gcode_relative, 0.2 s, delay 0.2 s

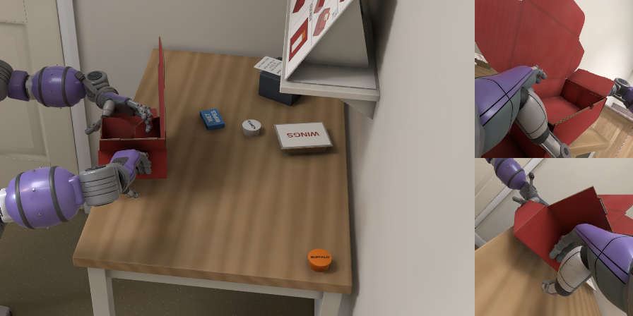R 601 -120 868, 26 39 -88, -9 92 38, 44, tips 15 20 124, 22 78 126, 6 80 126, -13 74 122. L 506 93 852, 5 -97 -24, -92 5 -39, 96, tips 17 37 106, 21 -130 107, 4 -131 108, -21 -119 111. Base. Camera 897 -1271 1892, -5 78 -63, 99 9 4

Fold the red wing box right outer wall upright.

T1 G91 G1 X0.0 Y-3.9 Z-4.4 A0.0 B0.0 C0.0 S49.3
T1 M100 (index) -1.5 -3.1 0.1
T1 M100 (middle) -0.6 -2.8 -0.4
T2 M100 (thumb) -1.4 -0.3 0.1
T2 M100 (ring) 1.5 -3.4 -0.9
